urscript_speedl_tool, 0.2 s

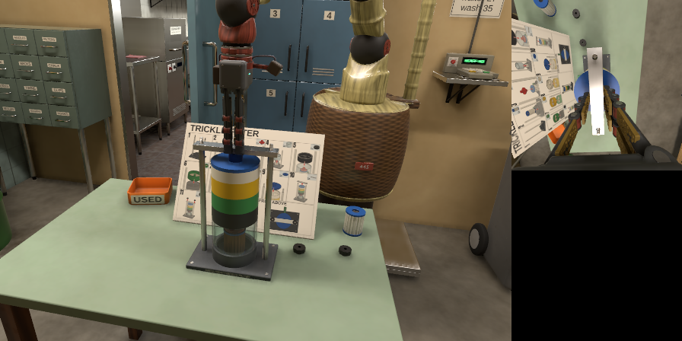R -35 258 751, 0 100 0, -18 1 -98, 27. Camera 572, 1 40 92, 100 -4 0

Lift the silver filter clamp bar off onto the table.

speedl(in_tool([0.003, -0.002, -0.043, 0.00, 0.00, 0.00]), a=5)
rq_move(221)
